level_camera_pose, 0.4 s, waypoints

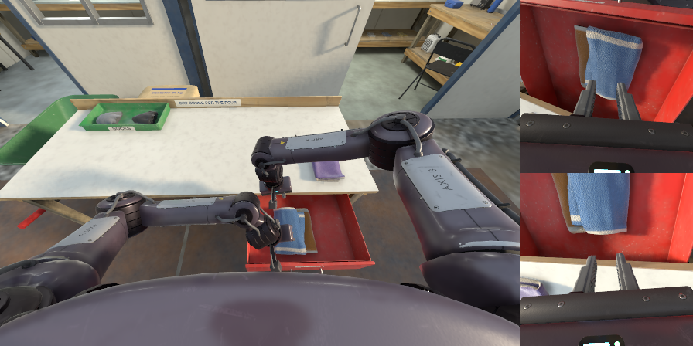R 80 633 335, 23 97 10, -97 24 -1, 26. L 79 634 175, 36 91 21, -93 36 0, 28. Base. Head 0 54. Camera 1507, 0 81 58, 100 0 0
R520658334523597510403524499026 L520659294536591521407536500028 B500500500 E500500

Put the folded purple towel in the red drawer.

R522651347525596516403525499048 L522651309528591531405530499048
